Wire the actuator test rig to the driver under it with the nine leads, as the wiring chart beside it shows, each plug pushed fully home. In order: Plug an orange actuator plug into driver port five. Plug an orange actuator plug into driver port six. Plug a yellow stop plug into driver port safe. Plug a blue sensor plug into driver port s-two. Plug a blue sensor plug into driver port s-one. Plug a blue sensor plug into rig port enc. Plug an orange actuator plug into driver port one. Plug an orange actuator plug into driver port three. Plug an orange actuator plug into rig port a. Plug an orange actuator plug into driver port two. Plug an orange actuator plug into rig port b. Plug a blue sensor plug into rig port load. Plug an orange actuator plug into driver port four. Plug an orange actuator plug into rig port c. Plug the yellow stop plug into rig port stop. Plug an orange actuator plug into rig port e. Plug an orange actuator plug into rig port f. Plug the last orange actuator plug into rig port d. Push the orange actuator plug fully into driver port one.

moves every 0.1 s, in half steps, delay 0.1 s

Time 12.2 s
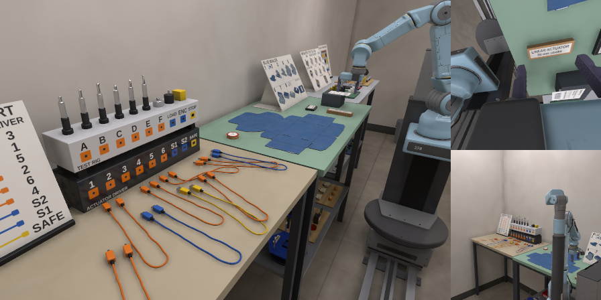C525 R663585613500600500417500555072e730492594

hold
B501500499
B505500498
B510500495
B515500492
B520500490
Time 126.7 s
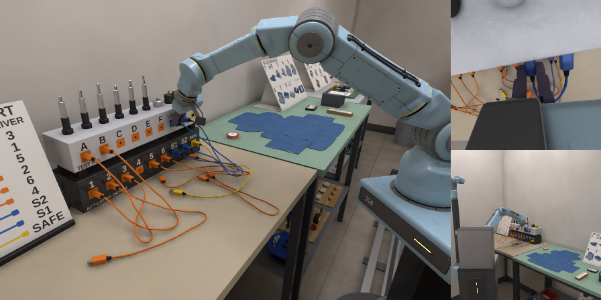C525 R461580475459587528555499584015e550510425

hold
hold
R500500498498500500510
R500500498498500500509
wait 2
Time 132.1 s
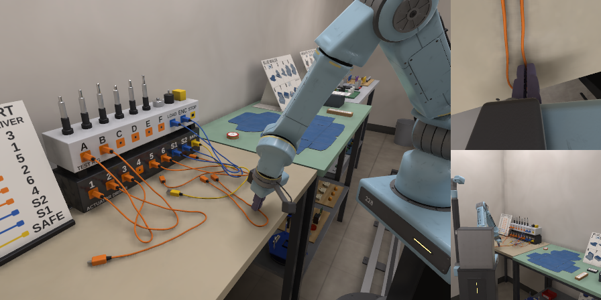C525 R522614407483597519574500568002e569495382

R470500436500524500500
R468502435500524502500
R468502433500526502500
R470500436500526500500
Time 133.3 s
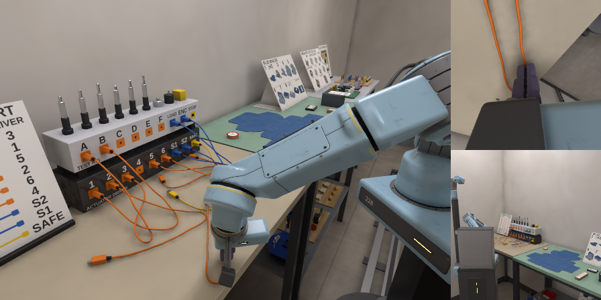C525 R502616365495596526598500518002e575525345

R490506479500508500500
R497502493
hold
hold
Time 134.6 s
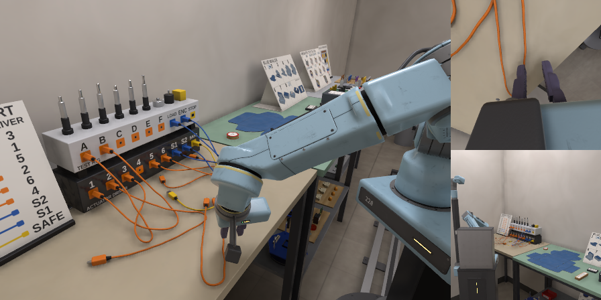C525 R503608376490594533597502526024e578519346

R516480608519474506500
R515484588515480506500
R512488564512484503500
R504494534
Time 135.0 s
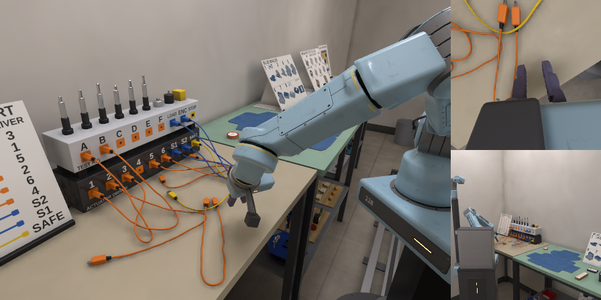C525 R507603401478588542589500546024e578510352

R502498511502498500500
hold
hold
R487504505500510500500
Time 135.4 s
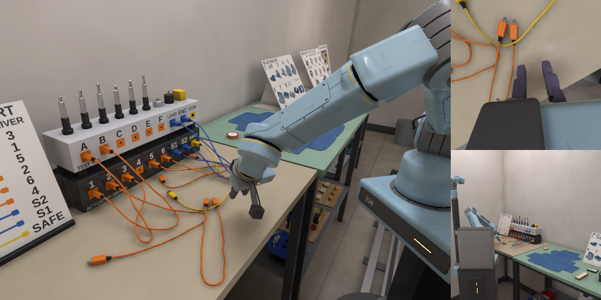C525 R508603405475586544587500550024e578509354

R471510510500518500500
R461514516500524500500
R459514519500528500500
R454514520500528500500
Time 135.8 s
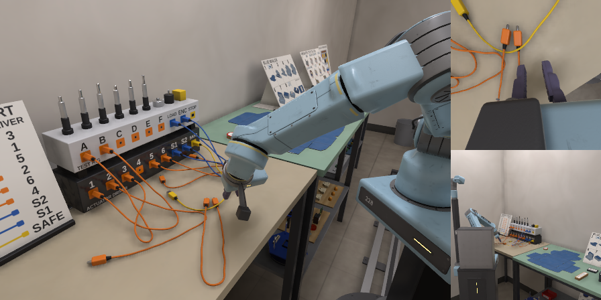C525 R502604407481586547592500539024e573515353

R454514520500530500500
R454514520500530500500
R455514518500528500500
R455514518500528502500
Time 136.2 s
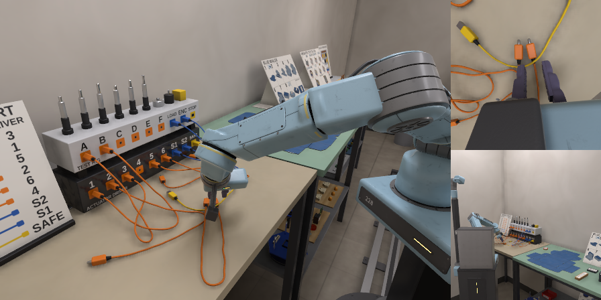C525 R493607412492586550599500517024e563527355

R459516519500526502500
R473524520500518500500
R487528520500508500500
R491520512
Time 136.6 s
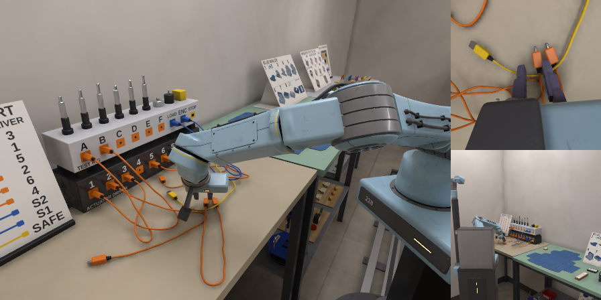C525 R484611416501586551600500499024e555538361

R487508505
R483506502500500500500
R481506502
R484504500
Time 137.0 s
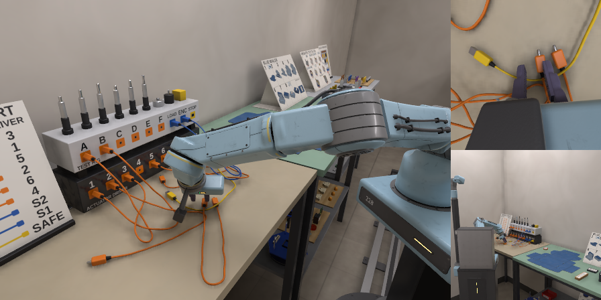C525 R482613417502586551600500497025e552541364

R486500497
R499490487
R511478480
R520470474
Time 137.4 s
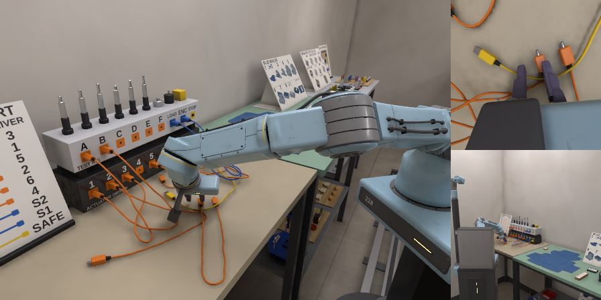C525 R479612416502586551600500497024e551541365

R524474477
R516482483
hold
hold
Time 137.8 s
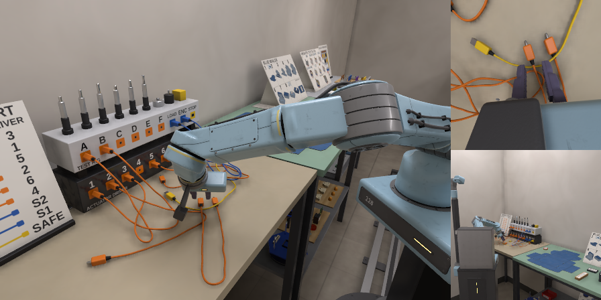C525 R484607412501586551600500498024e556536360

hold
R499506504500490500500
R498512508500482500500
R500518510500478500500
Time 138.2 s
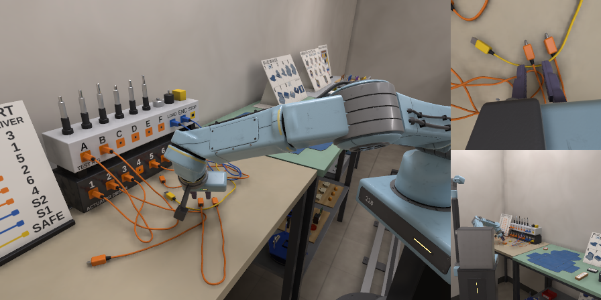C525 R484608412500586551600500500024e556536360

R499524512500476500500
R498532518500482500500
R497534520500490500500
R499524514
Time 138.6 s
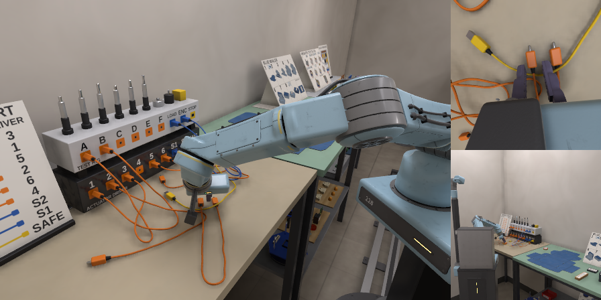C525 R483612414492586550599500515024e556535361

R501510506
hold
hold
R500500500500500500476
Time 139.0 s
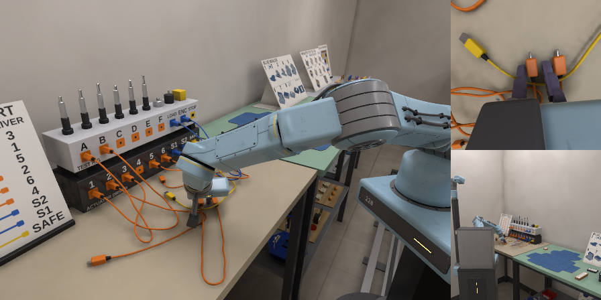C525 R483616417491586550598500518024e555536362

hold
hold
hold
hold
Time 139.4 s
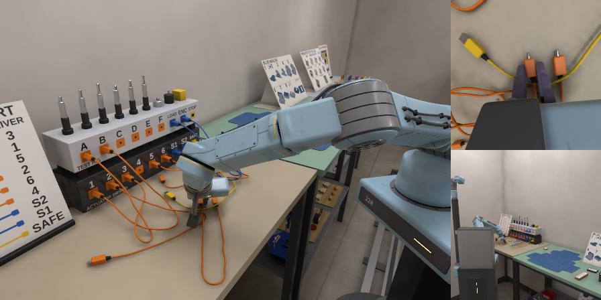C525 R483616417491586550598500518015e555536362

hold
R499496498
R499476487500498500500
R498454481500494500500
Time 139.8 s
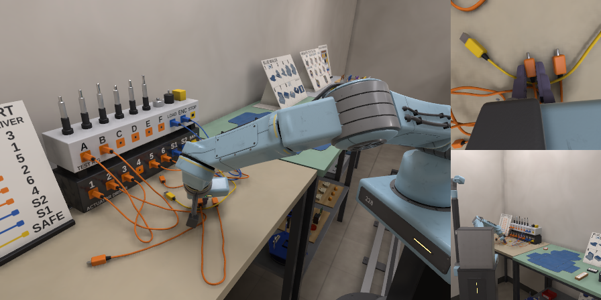C525 R483615416491586550598500518015e555536362

R481452494500482500500
R458462515500470500500
R446476531500464500500
R447484535500464500500
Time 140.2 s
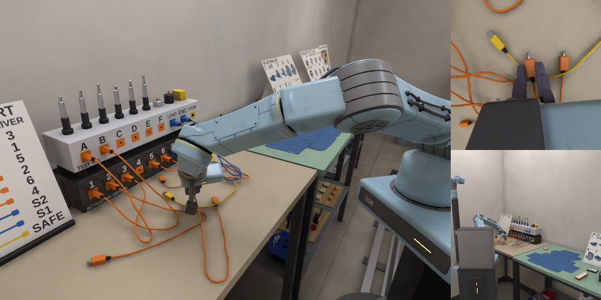C525 R478607416485586548595500531015e556530364

R446486537500462500500
R446486537500464500500
R447486535500464500500
R447488535500462502500
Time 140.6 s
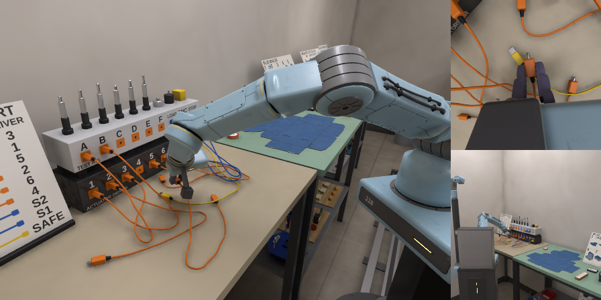C525 R467603424473586543583499556015e551526376

R449488535500462502500
R448490537500464500500
R446508537498470500500
R444526538498476500500
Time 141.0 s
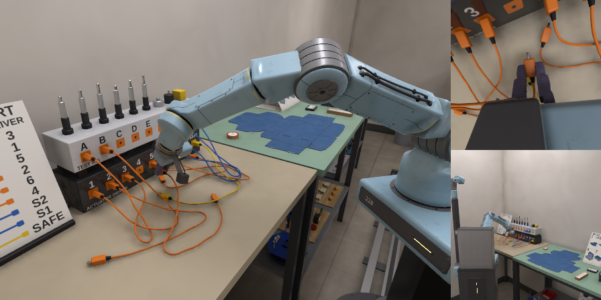C525 R454601432461586532562499578015e546524392

R449530533500486500500
R459524525
R476512515
R492504506500500502500
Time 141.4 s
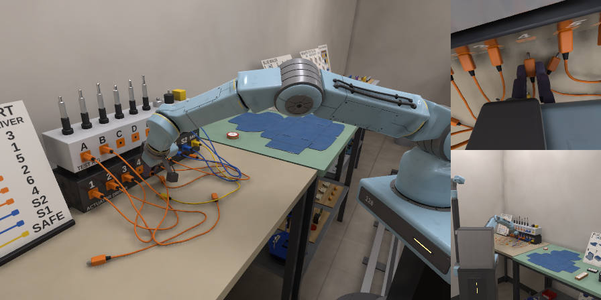C525 R443606439459587528555499584015e540535404

R500500500
hold
hold
hold
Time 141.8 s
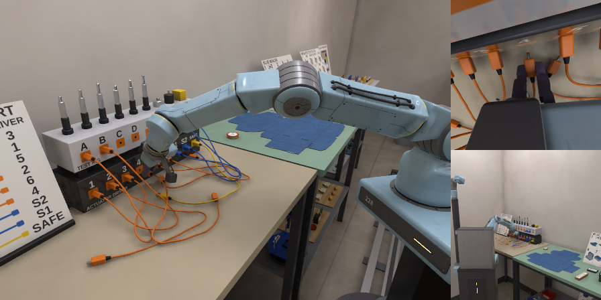C525 R443607439458586528555499584015e539536405

R493500504501500502500
R486502509
R485502511501500502500
R488500509
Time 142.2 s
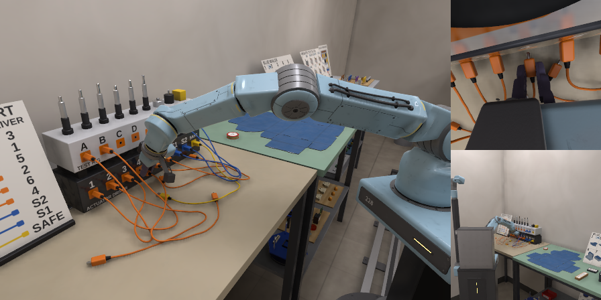C525 R441607440457585529555499584015e538538406

R488500507
R484502509
R484502509
R483502510
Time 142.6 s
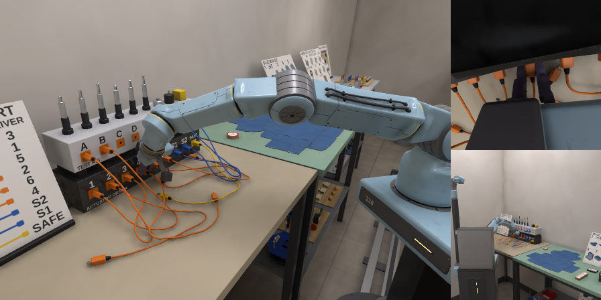C525 R439606442458586529556499583015e537541408

hold
hold
R496502501
R499502498
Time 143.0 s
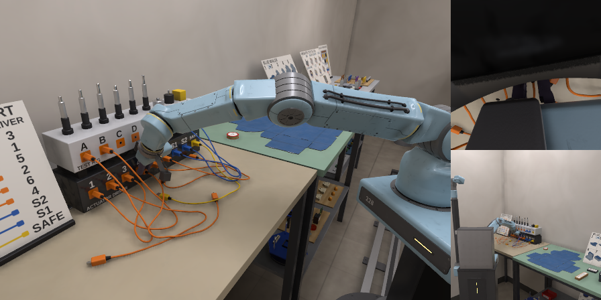C525 R439607442457586529555499583015e537543409

R501502496
hold
hold
R500502498498500500510
